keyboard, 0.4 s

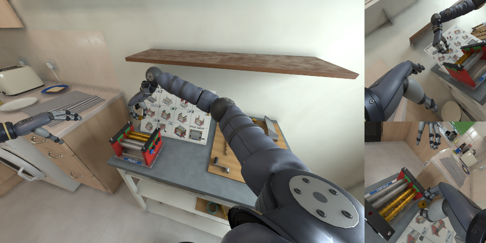R -212 373 505, 4 100 0, -100 4 1, 16, tips 15 31 124, 24 64 126, 5 61 124, -10 43 56, -22 42 51. L -476 351 382, 35 82 45, -50 57 -65, 96, tips 15 12 123, 21 -106 124, 4 -106 125, -13 -107 122, -28 -104 102. Base. Head -33 39. Camera 545, 0 63 78, 100 0 0

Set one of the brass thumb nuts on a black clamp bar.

R> a62 f14 w6 q3 j2 x15 index 0 -1 0 middle 0 0 1
